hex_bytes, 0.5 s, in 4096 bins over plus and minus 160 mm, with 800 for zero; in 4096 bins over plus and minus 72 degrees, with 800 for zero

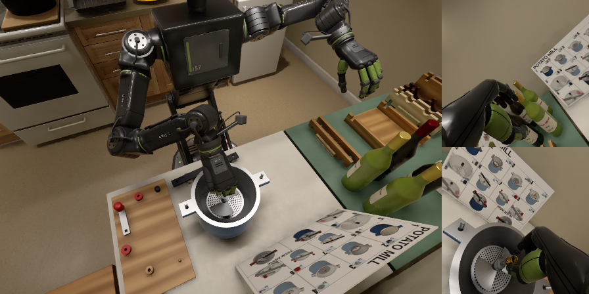R 14 578 265, 0 100 -1, 43 -1 -90, 5, tips 15 32 124, 16 59 125, 7 45 63, -10 43 56, -22 42 51. L 394 420 505, 27 89 -37, -33 45 83, 51, tips 15 -14 124, 21 -80 125, 4 -80 126, -13 -80 122, -28 -82 109. Base. Camera 759, 0 81 58, 100 0 0

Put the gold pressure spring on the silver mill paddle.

80E7F989E7FE80C801FFF800800800800800800800800800800800800800800800800800800800800800796800800800800800800800800800800800800800800800800800800
